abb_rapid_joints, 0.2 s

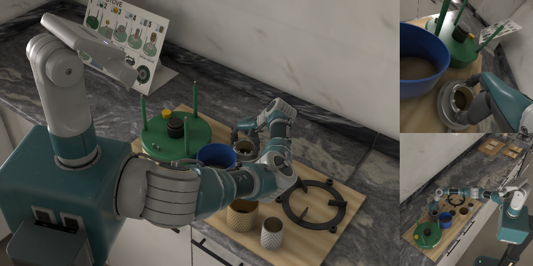R joints 53 30 -49 44 88 -62 -66, 664 -214 52, 0 0 -100, 49 87 0, 72, tips 15 5 125, 24 93 126, 6 92 125, -10 40 62, -21 39 56. Torso joints 890. Base. Camera -463 -373 1150, 71 20 -68, 26 -96 0
MoveAbsJ [53.3,30.3,-48.6,44.4,88.1,-62.5,-66.4], vmax, fine, tool0;
g_MoveTo 72.4;
Set_thumb [15.2,5.1,124.9];
Set_index [23.8,92.6,126.1];
Set_middle [6.1,92.3,125.5];
Set_ring [-9.6,40.1,61.6];
Set_little [-20.7,39.3,55.9];
Set_torso [890.4];
Set_base [0.0,0.0,0.0];

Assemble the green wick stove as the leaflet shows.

MoveAbsJ [53.3,30.3,-48.6,44.4,88.1,-62.5,-66.3], vmax, fine, tool0;
g_MoveTo 57.4;
Set_thumb [16.2,33.1,122.0];
Set_index [22.6,79.0,126.9];
Set_middle [6.1,76.4,123.6];
Set_ring [-9.6,40.0,58.7];
Set_little [-20.7,39.3,54.0];
